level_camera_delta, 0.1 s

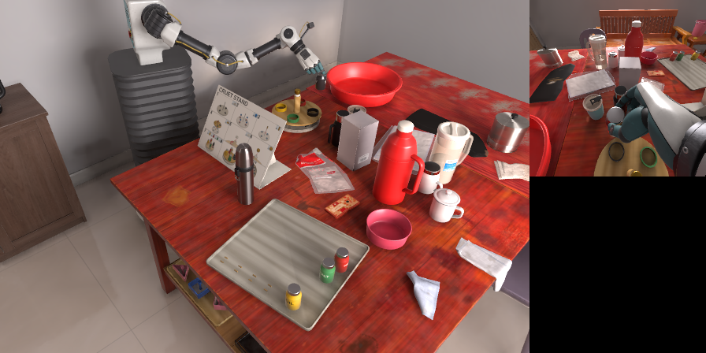R 257 836 1748, 55 81 20, 33 0 -94, 19, tips 14 23 124, 15 70 125, 7 45 63, -10 43 56, -22 41 51. Base. Camera 1124, 0 64 77, 100 0 0

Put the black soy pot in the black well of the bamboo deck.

R490554515500503500485t502519495i502482495m500500500r500500499l501499500 B500500500
